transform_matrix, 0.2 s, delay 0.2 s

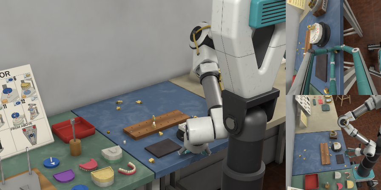R 293 -68 13, 58 -46 -67, -53 41 -74, 3, tips 0 -2 198, 10 2 199, -11 2 199. Base. Camera -753 878 869, 74 -52 -42, -58 -82 -1
matrix: -0.617 -0.528 0.584 0.293 -0.787 0.411 -0.460 -0.068 0.003 -0.743 -0.669 0.013; gripper: 0.003; thumb: 0.000 -0.002 0.198; index: 0.010 0.002 0.199; middle: -0.011 0.002 0.199
base: 0.000 0.000 0.000

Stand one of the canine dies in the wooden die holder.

matrix: -0.618 -0.529 0.582 0.293 -0.786 0.413 -0.459 -0.068 0.003 -0.741 -0.671 0.018; gripper: 0.000; thumb: 0.000 0.003 0.196; index: -0.002 0.001 0.195; middle: 0.003 -0.002 0.195
